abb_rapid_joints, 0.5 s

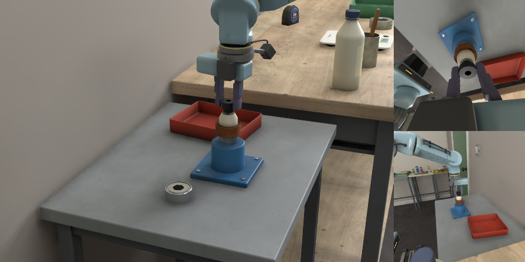R joints -9 35 20 79 -36 81 -70, 595 203 153, 1 -1 -100, 98 -21 1, 29. Torso joints 458. Camera 262 1191 555, 35 -84 -41, -92 -38 -1
MoveAbsJ [-9.3,35.0,19.5,78.8,-35.5,80.5,-70.4], vmax, fine, tool0;
g_MoveTo 28.5;
Set_torso [457.7];

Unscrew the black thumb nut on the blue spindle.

MoveAbsJ [-0.4,37.3,32.8,78.9,-45.0,82.7,-125.2], vmax, fine, tool0;
g_MoveTo 22.7;
